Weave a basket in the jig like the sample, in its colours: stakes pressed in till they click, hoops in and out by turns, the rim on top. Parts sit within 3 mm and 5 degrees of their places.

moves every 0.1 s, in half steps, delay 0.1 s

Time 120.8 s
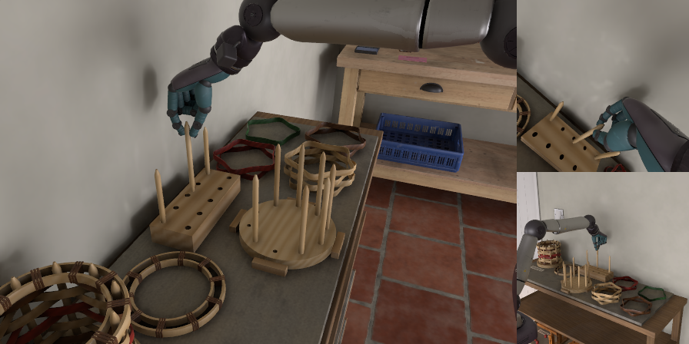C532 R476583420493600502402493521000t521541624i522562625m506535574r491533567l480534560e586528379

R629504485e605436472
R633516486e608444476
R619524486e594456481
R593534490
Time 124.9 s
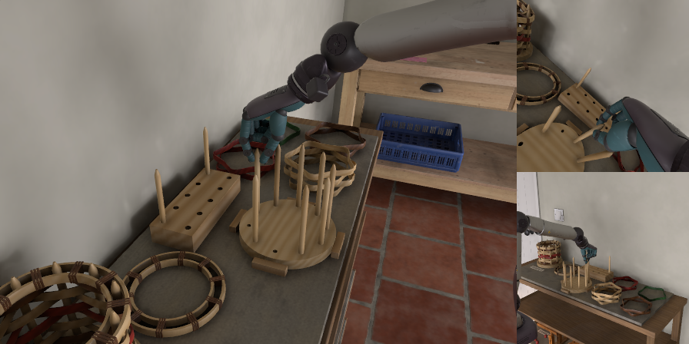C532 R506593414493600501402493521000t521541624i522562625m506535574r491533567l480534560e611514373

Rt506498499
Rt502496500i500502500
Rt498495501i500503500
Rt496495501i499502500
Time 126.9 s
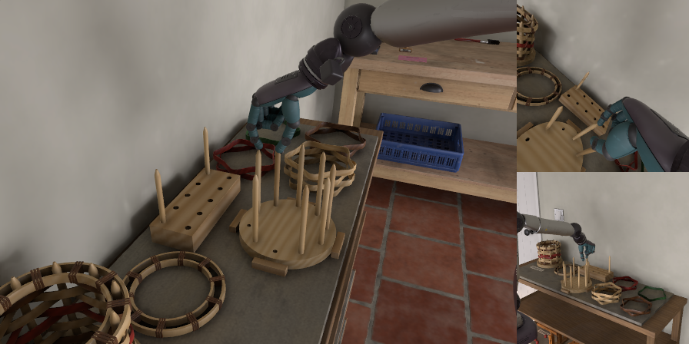C532 R510587413492600502403492521007t521528624i521565625m506535574r491533567l480534560e617512371

R506534499i500500501
Ri499499500
Ri499498500
hold
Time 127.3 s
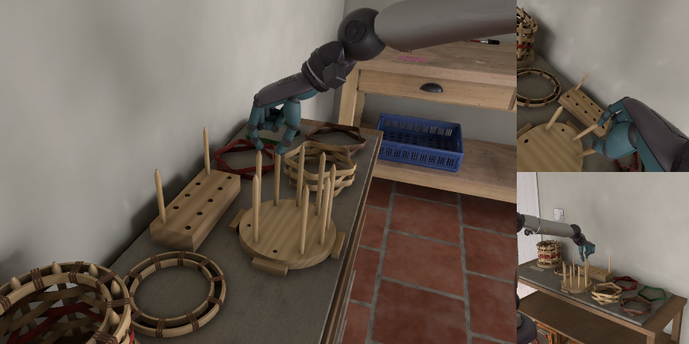C532 R510587413490599502403490521006t521528624i521564624m506535574r491533567l480534560e617512372

R506530501499498492500i500498500
Ri501498500
hold
hold
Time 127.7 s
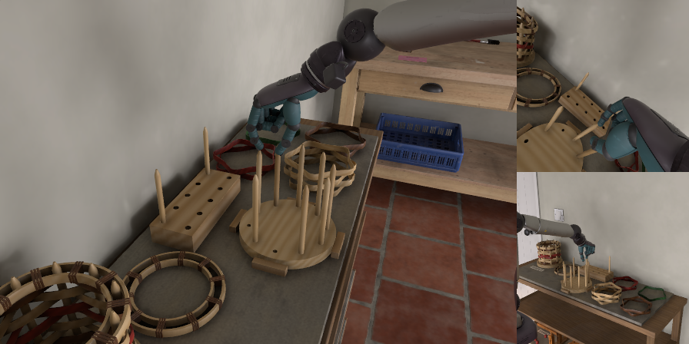C532 R510587413490599502403490521006t521528624i521564623m506535574r491533567l480534560e617512372

R508508499
R504488501
R484476518
R459468540i500498500
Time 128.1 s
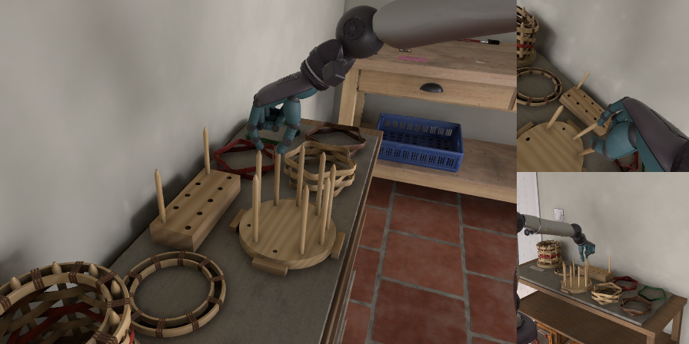C532 R510587413492600501402492520006t521528624i521563624m506535574r491533567l480534560e617512372

R435472561
R423484571i500501501
R417494576i500502501
R417496576
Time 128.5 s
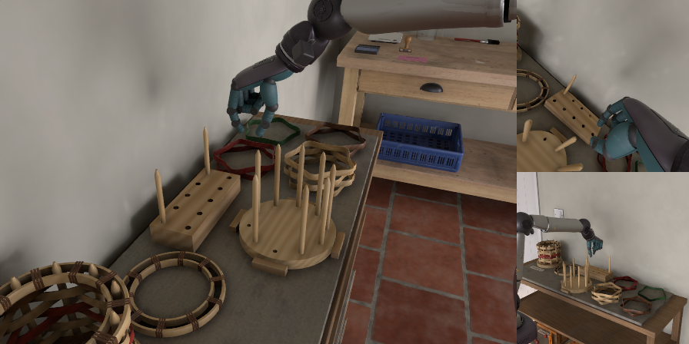C532 R497583425494600501402494520006t521528624i521564625m506535574r491533567l480534560e603518377

R419498577i500502501
R421502573
R432520564
R446538550
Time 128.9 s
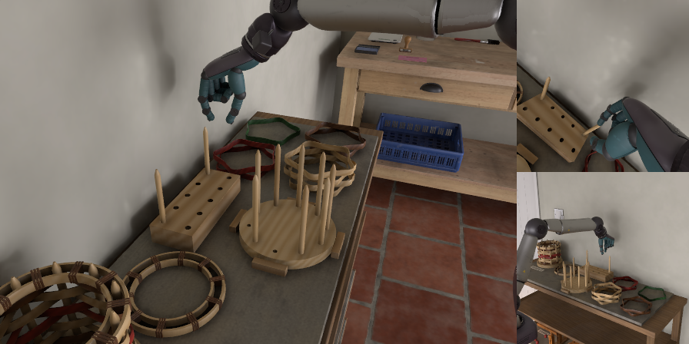C532 R485583436494600501402494520007t521528624i521566626m506535574r491533567l480534560e592525384

R468554532
R486560514
R499552504e488512500
R502540500
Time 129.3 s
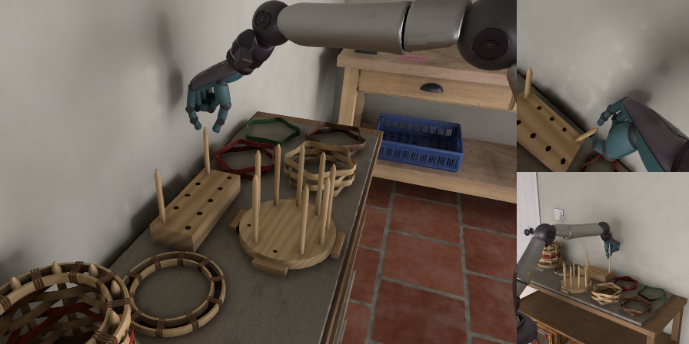C532 R479592441494600501402494520007t521528624i521566626m506535574r491533567l480534560e584533390

hold
hold
hold
hold
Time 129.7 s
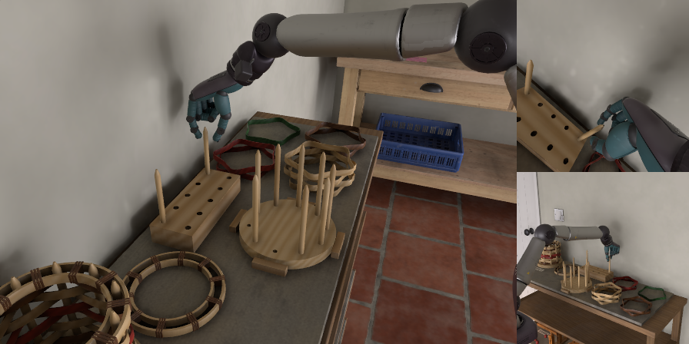C532 R479596441493600501402493520007t521528624i521566626m506535574r491533567l480534560e583533390

R502500500t499503500i500498500
Rt498503501i501497500
Rt499504501i501497500
Rt500505500i500496499
Rt500507499i499496499
Rt501507499i499496499
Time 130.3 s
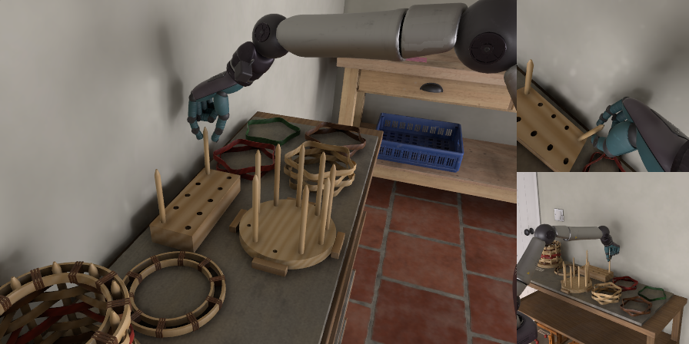C532 R479596441493600501402493520001t520532625i522562625m506535574r491533567l480534560e583533390

Rt501506499i500497499
Rt501507499i500496499
Rt501508498
hold
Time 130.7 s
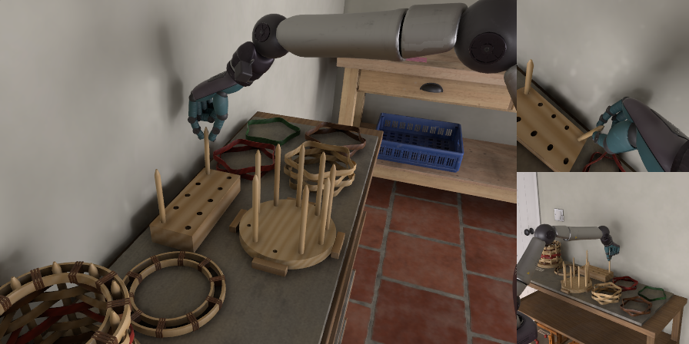C532 R479596441493600501402493520000t520538625i522560625m506535574r491533567l480534560e583533390

Rt501508498
hold
hold
hold
R504484499
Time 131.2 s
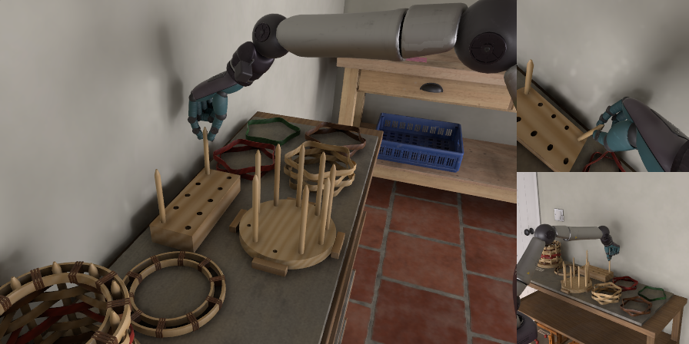C532 R479596441493600501402493520000t521540625i522561625m506535574r491533567l480534560e583533390

R504468499
R502454500
R502450500
R502448500
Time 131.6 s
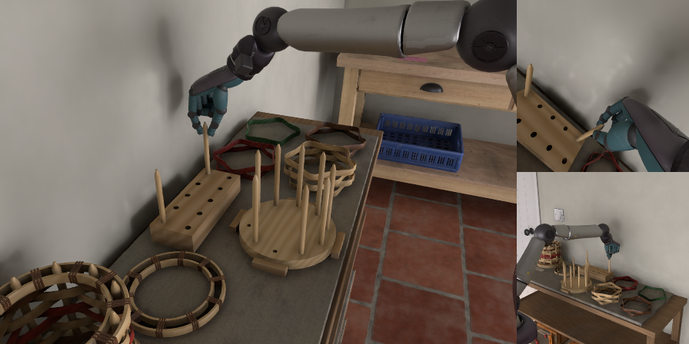C532 R479591441493600501402493520000t521541625i522561625m506535574r491533567l480534560e584533390

R506450497
R519456477
R536466449
R552480422
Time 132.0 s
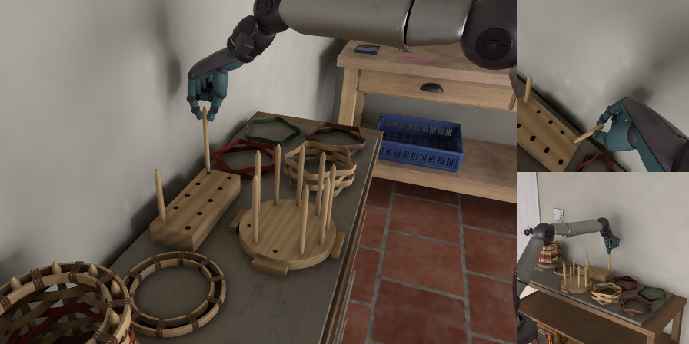C532 R480584440493600501402493520000t521541625i522561625m506535574r491533567l480534560e585531389

R562492407
R567502400
R569508398
R569512398
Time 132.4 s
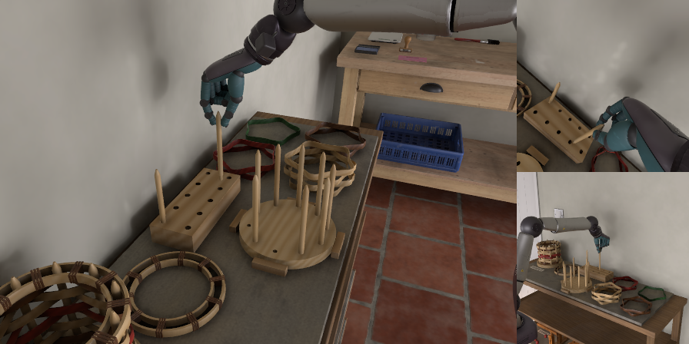C532 R489582426493600501402493520000t521541625i522561625m506535574r491533567l480534560e596521379

R566518403
R552528422
R537534447
R521526473
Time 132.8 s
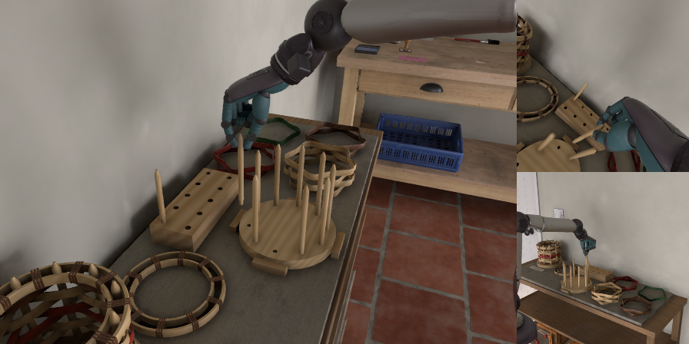C532 R500585409493600501402493520000t521541625i522561625m506535574r491533567l480534560e609515371

hold
hold
hold
hold
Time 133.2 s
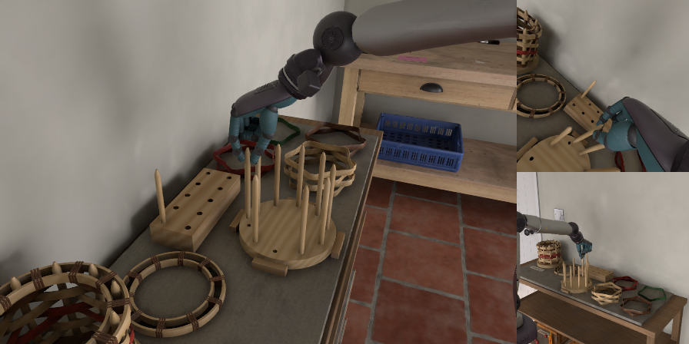C532 R502588405493600501402493520000t521541625i522561625m506535574r491533567l480534560e611514370

hold
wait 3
R503506494
R505512489
R505512489
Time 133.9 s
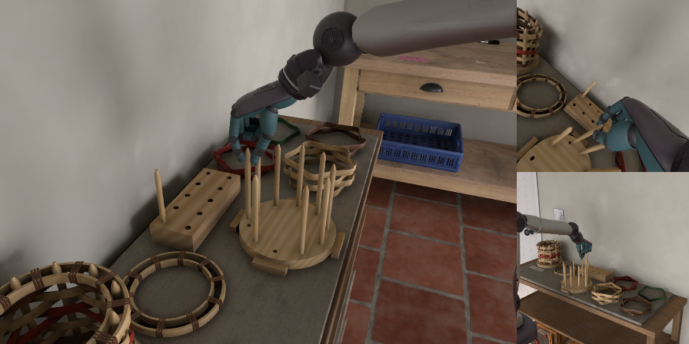C532 R502589405493600501402493520000t521541625i522561625m506535574r491533567l480534560e611514370

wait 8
R502498500
hold
R504500499
R504502499
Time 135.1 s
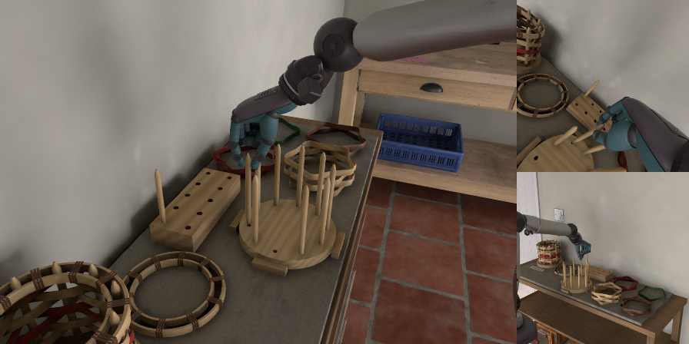C532 R502590404493600501402493520000t521541625i522561625m506535574r491533567l480534560e611514369

R504504499
R502504500
R502506500
R502508502
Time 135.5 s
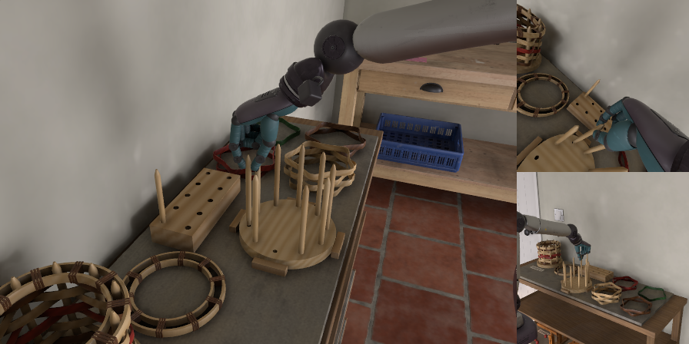C532 R502591404493600501402493520000t521541625i522561625m506535574r491533567l480534560e611514369

R504510501
R502510502
R502510500
hold
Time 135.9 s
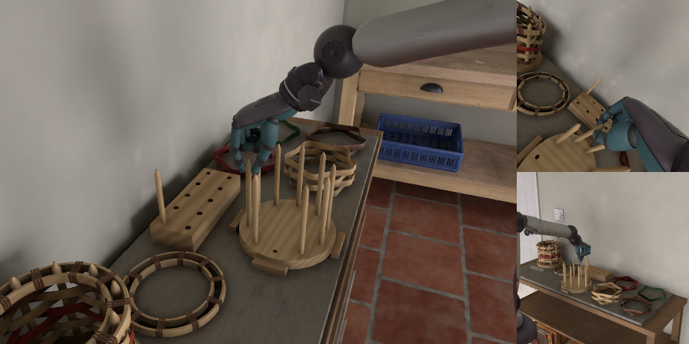C532 R502593404493600501402493520000t521541625i522561625m506535574r491533567l480534560e611514369

hold
hold
Rt502497500i500502500
Rt505498499
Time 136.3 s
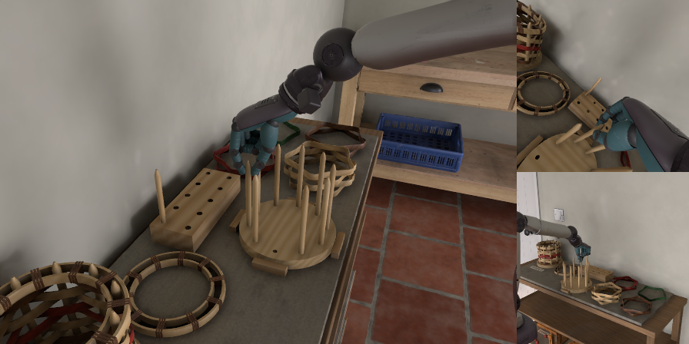C532 R502594403493600501402493520000t521540625i522561625m506535574r491533567l480534560e611514369

Rt506498499i500502500
Rt503497500i500502500
Rt498495501i500502500
Rt496495501
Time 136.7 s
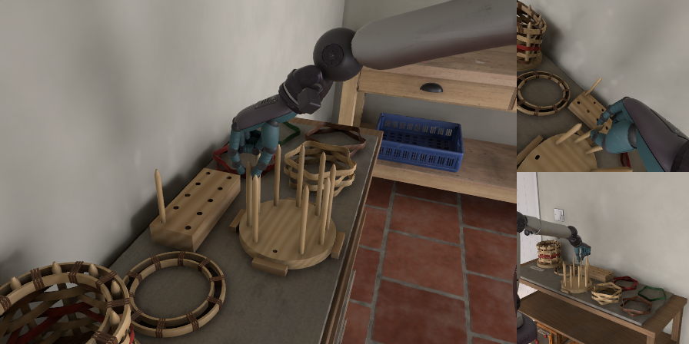C532 R502594403493600501402493520000t526537624i522564625m506535574r491533567l480534560e611514369

Rt496496500i499501500
Rt497496500
Rt498496500
Rt499496500i500501500
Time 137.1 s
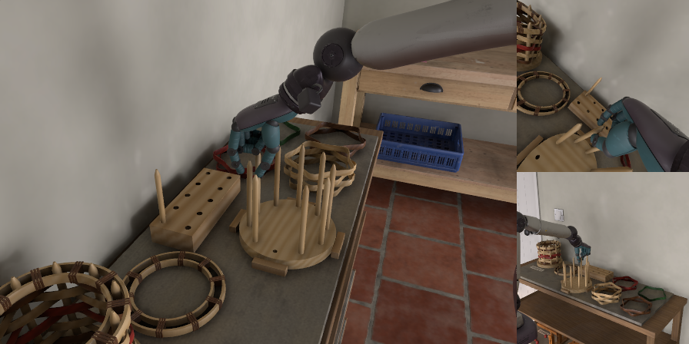C532 R502594403493600501402493520004t521532625i521565625m506535574r491533567l480534560e611514369

hold
hold
hold
hold
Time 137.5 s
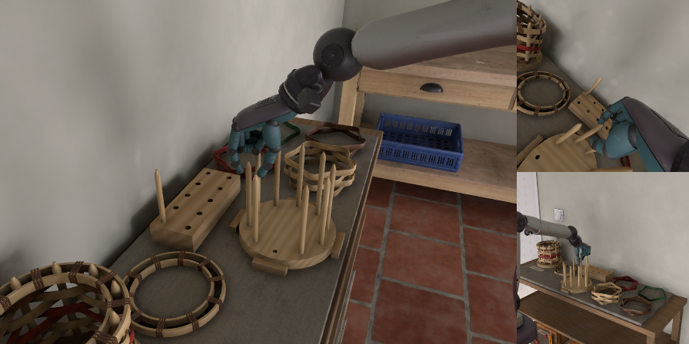C532 R502594403493600501402493520007t521528625i521566625m506535574r491533567l480534560e611514369

hold
hold
hold
hold
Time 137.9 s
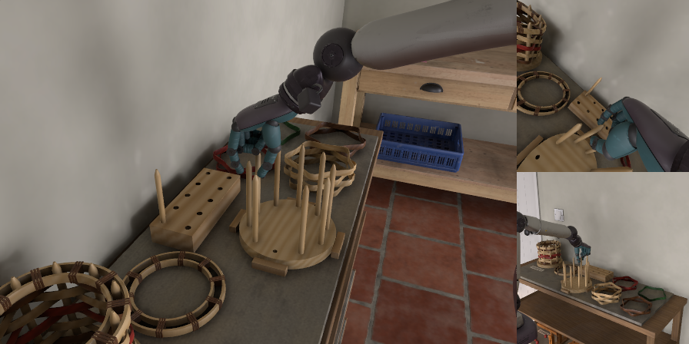C532 R502594403493600501402493520007t521528625i521566625m506535574r491533567l480534560e611514369

hold
hold
hold
hold
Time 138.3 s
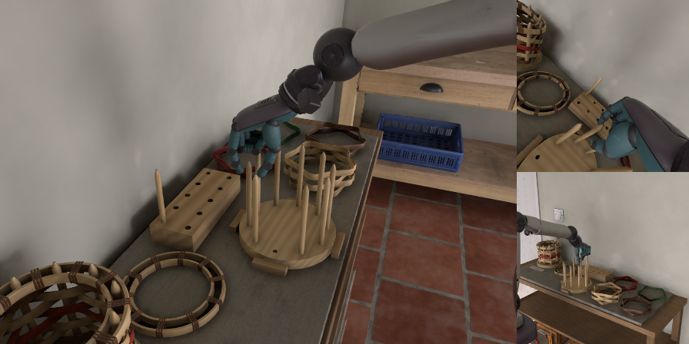C532 R502594403493600501402493520007t521528625i521566625m506535574r491533567l480534560e611514369

hold
R502478502
R506460501
R516450498
R527454492
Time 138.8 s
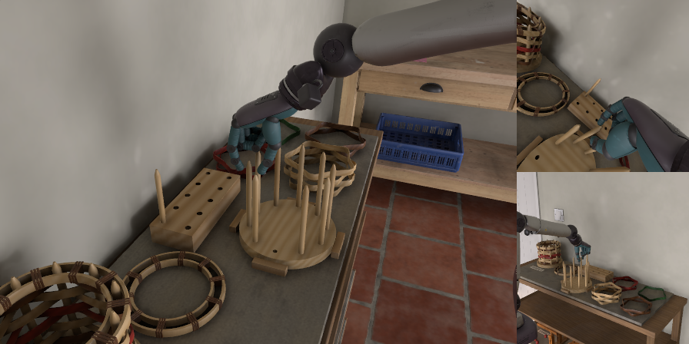C532 R502591404493600501402493520007t521528625i521566625m506535574r491533567l480534560e612514369

R527472492
R522490495
R512510498
R508522499
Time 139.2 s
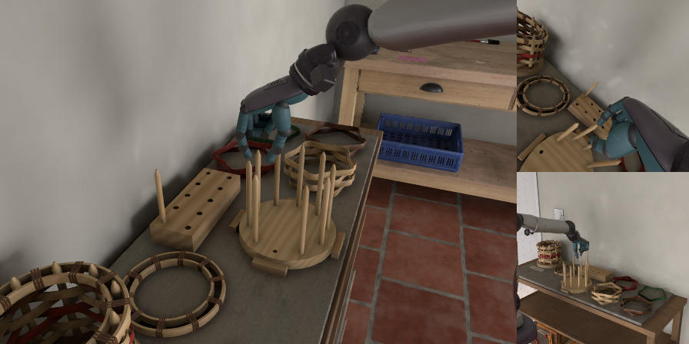C532 R506586402493600501402493520007t521528625i521566625m506535574r491533567l480534560e617512368

R508528499
R508534499
R506534499
Ri500503501
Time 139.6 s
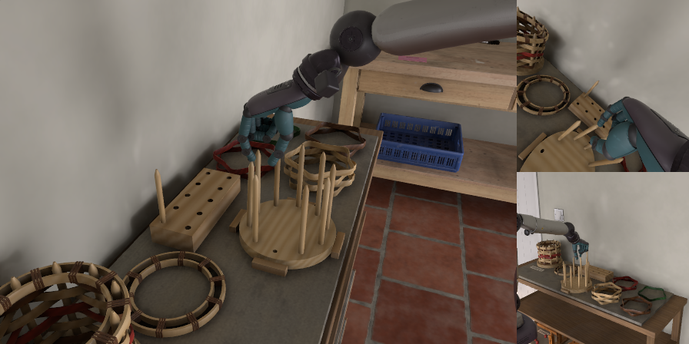C532 R507587402491600501403491520006t521528625i521563624m506535574r491533567l480534560e617512369

hold
hold
R506510501
R502490500
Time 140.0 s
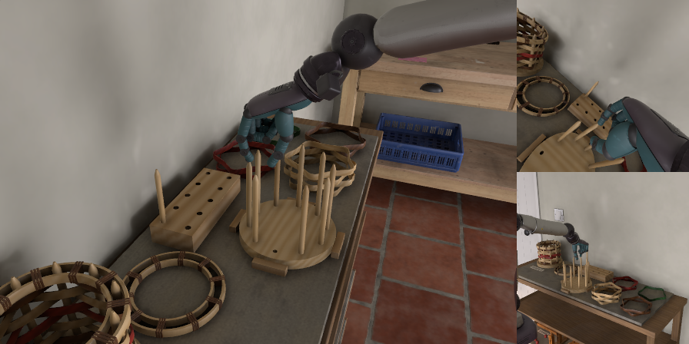C532 R506587402490599502403490520007t521528625i521566624m506535574r491533567l480534560e617512369

R476478499
R443470497
R413472495e422524492
R396484492
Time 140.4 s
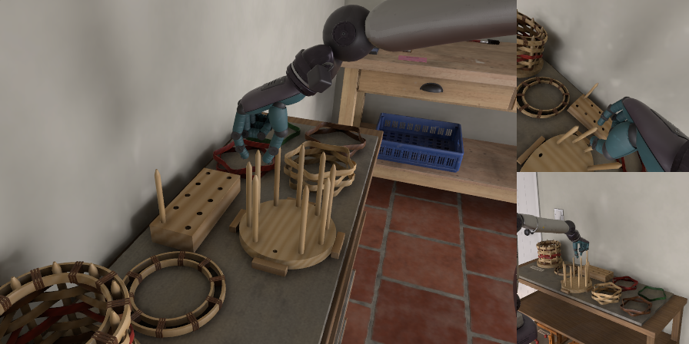C532 R503585402493600501402493520007t521528625i521566625m506535574r491533567l480534560e614513368

R388492491
R386496491
R388498491
R392502492
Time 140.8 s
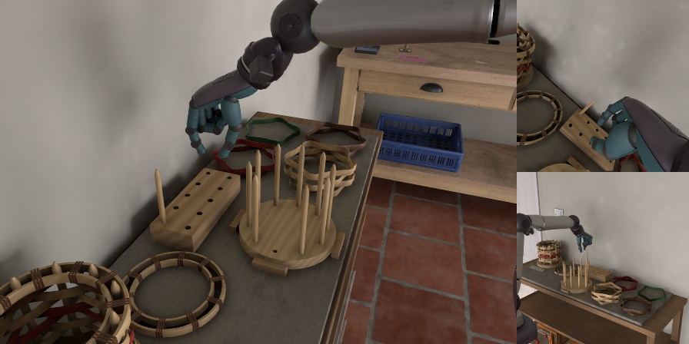C532 R484583400494600501402494520007t521528625i521566625m506535574r491533567l480534560e597520368

R406518494
R425538496
R455554498
R482560498
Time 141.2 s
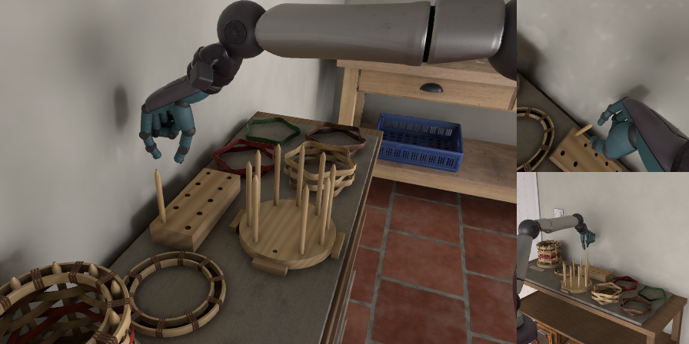C532 R467585399494600501402494520007t521528625i521566625m506535574r491533567l480534560e582530370

R498550500
R502538502
R502522502
hold
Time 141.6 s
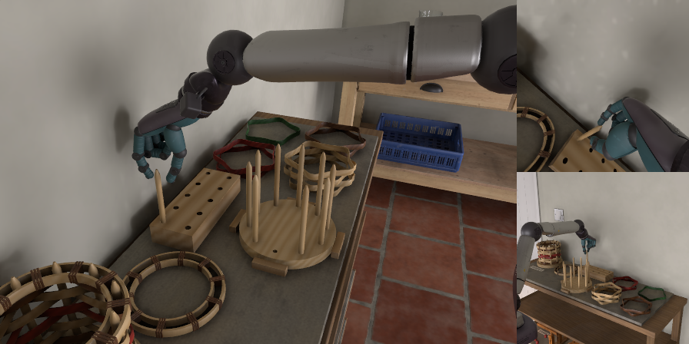C532 R464595399494600501402493520007t521528625i521566625m506535574r491533567l480534560e579533370

hold
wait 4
R504496501
hold
hold
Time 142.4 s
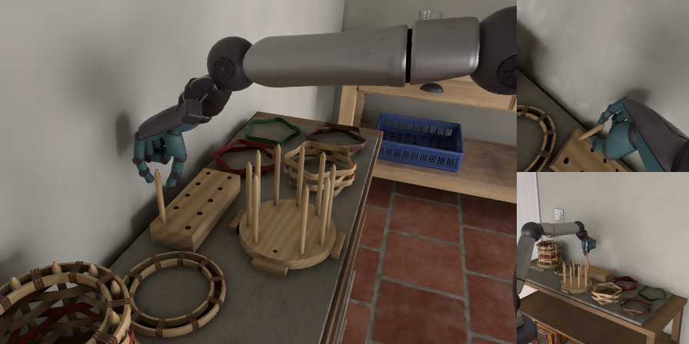C532 R464596399493600501402493520007t521528625i521566625m506535574r491533567l480534560e579533370

hold
Rt499503500i501498500
Rt498504500
Rt499504500i501498500
Rt500504500i500498500
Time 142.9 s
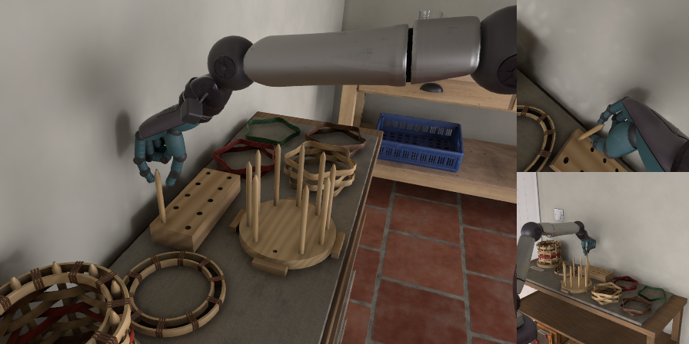C532 R464596399493600501402493520004t519531625i522564625m506535574r491533567l480534560e579533370

Rt500505500i500498500
Rt500505500i500498500
Rt501505499i500497500
Rt501506499
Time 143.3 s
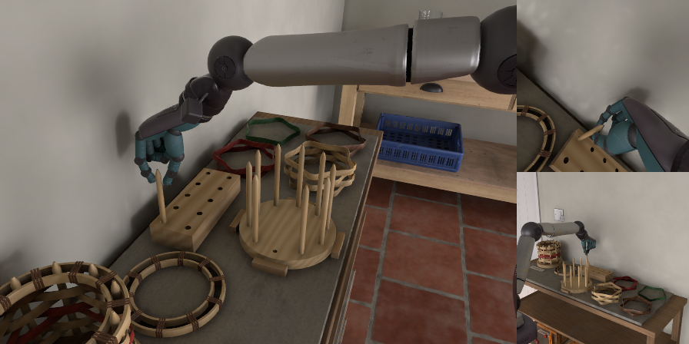C532 R464596399493600501402493520000t520537625i522562625m506535574r491533567l480534560e579533370

Rt501505499i500497499
Rt501506499i499496499
Rt501507498
Rt501508498
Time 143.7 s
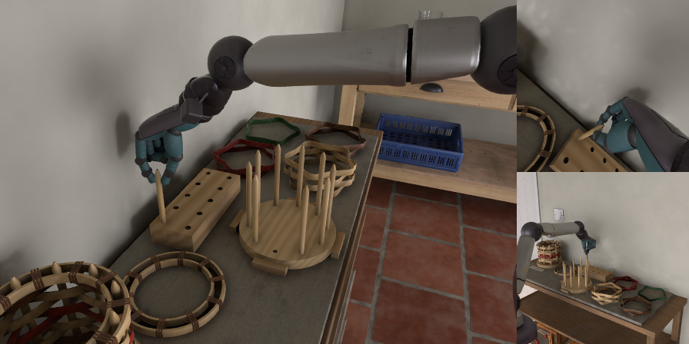C532 R464596399493600501402493520000t520540624i522561625m506535574r491533567l480534560e579533370

hold
hold
R502484502t501506498
R502468502
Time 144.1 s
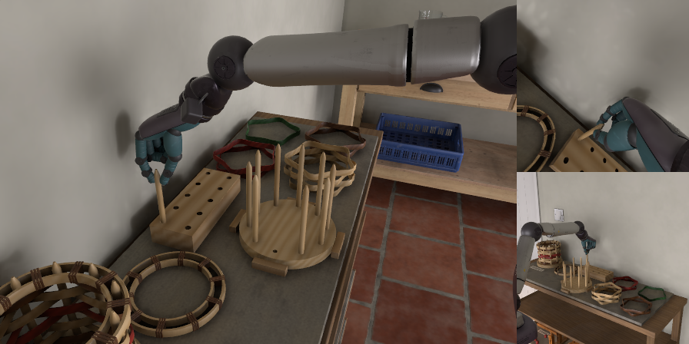C532 R464596399493600501402493520000t521542624i521562626m506535574r491533567l480534560e579533370

R502454502
R502450502
R502448502
R508448499
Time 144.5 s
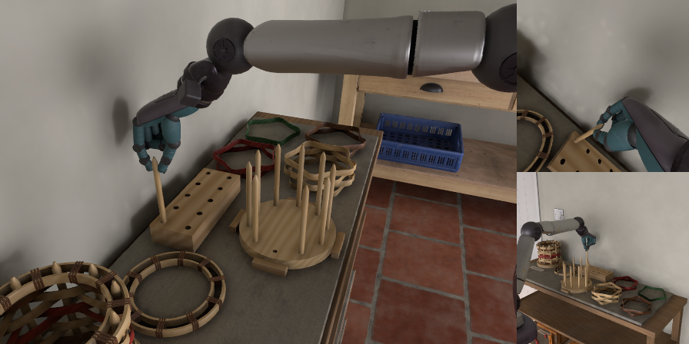C532 R464589399493600501402493520000t521542624i521562626m506535574r491533567l480534560e579533370

R531456490
R559464476
R588480464
R605490456
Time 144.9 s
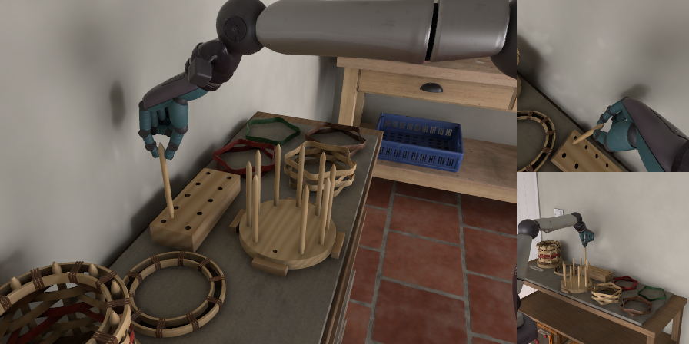C532 R469582397493600501402493520000t521542624i521562626m506535574r491533567l480534560e584529369

R613500455
R617504454
R617506456e608454478
R618508464
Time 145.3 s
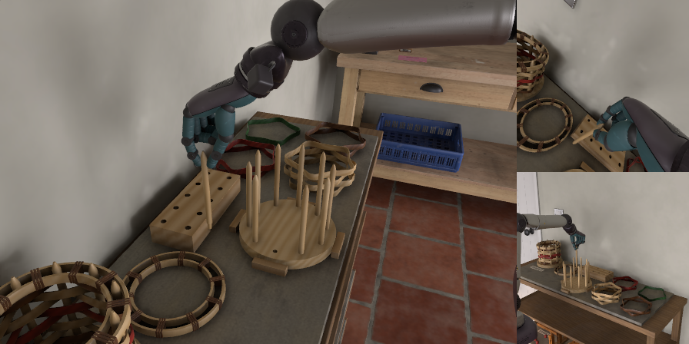C532 R491582388493600501402493520000t521542624i521562626m506535574r491533567l480534560e607516363

R619512486
R614516509
R591526520
R563532518
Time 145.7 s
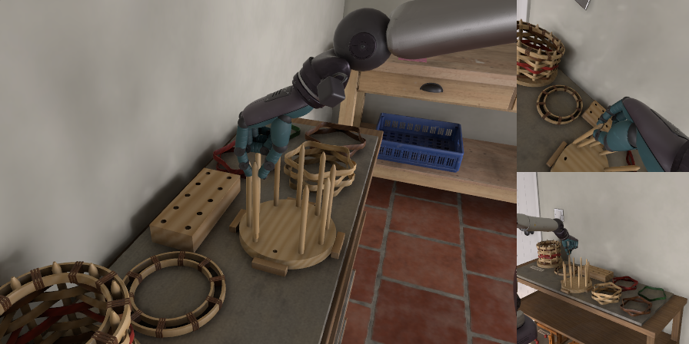C532 R508584386493600501402493521000t521542624i521562626m506535574r491533567l480534560e620511363

R534526510
hold
R506502501
hold
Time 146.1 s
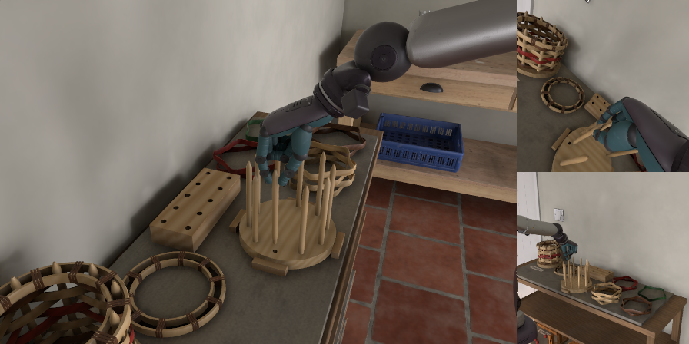C532 R514588388493600501402493520000t521542624i521562626m506535574r491533567l480534560e626510365

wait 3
R502498502
hold
hold
R505506493501500504500
R508512487501500508500
R510510487
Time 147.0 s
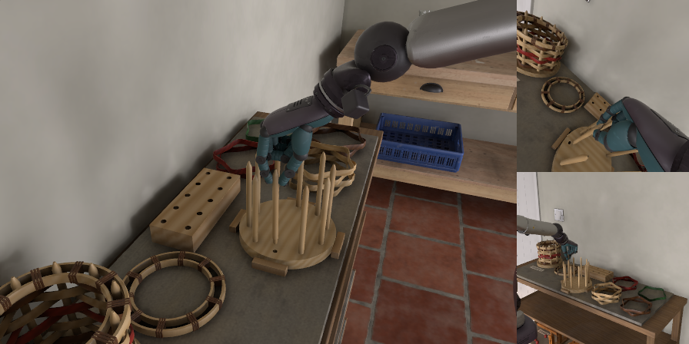C532 R514589387492600501402492520000t521542624i521562626m506535574r491533567l480534560e627510365

hold
R504500499
hold
hold
hold
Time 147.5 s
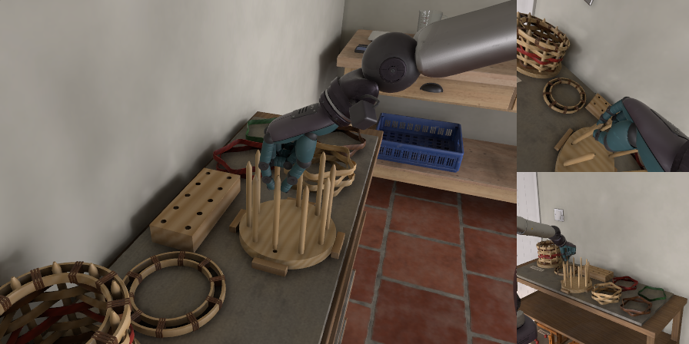C532 R514590386490599502403490520000t521542624i521562626m506535574r491533567l480534560e628510365

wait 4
R504498499
R504500499
R504502499
R502504500
R502506500
R502506502
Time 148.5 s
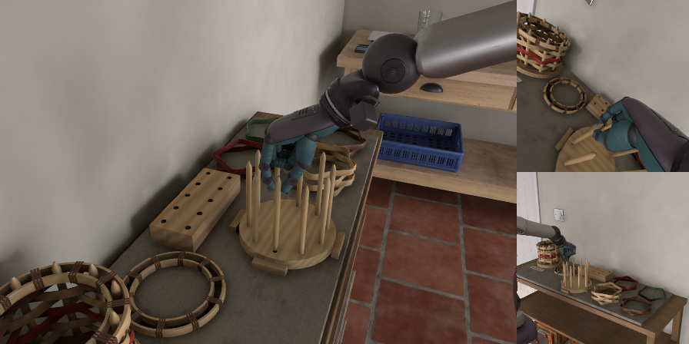C532 R515590386490599502403490520000t521542624i521562626m506535574r491533567l480534560e628510365

R504508501
R504510501
R502512500
R502510502
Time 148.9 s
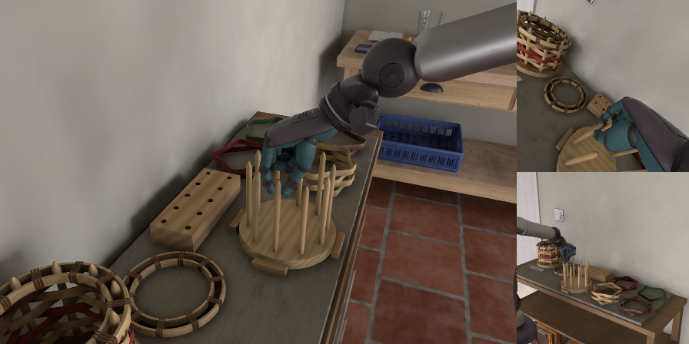C532 R515592386490599502403490520000t521542624i521562626m506535574r491533567l480534560e627510365

hold
hold
hold
Rt502496500i500502500
